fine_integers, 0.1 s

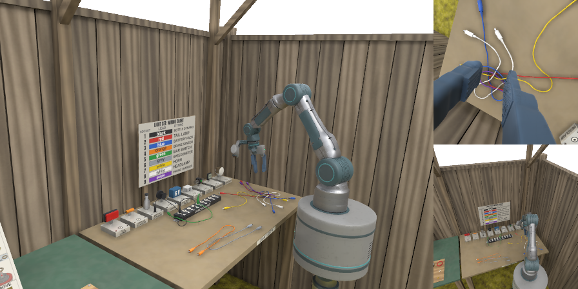R 497 -232 1029, -20 -2 -98, 97 9 -20, 34. Base. Camera -196 1503 1619, 48 -85 -23, -87 -50 5
49653,-23207,102869,-20169,-22168,2279,3386,0,0,0

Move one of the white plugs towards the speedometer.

48981,-22681,101195,-18367,-22197,1138,3387,-7,5,2
